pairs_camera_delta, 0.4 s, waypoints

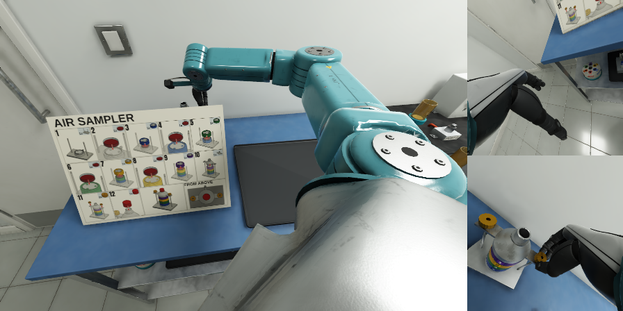R -116 -173 674, 0 70 72, -8 -72 69, 16, tips 13 31 124, 20 64 125, 4 60 124. L -353 367 296, 5 72 69, 79 39 -46, 96, tips 15 12 123, 21 -106 124, 4 -106 125. Base. Head -53 46. Camera 1360, 0 -70 -72

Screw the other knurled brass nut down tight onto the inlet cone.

R: rotation rx=+0.0 ry=-0.6 rz=-0.6 grip=-2 thumb thumb_x=+0 thumb_y=-1 thumb_z=+0 index index_x=+0 index_y=+0 index_z=+0 | L: position x=+0 y=+0 z=+0 | base forward=+0 left=+0 turn_left=+0.0
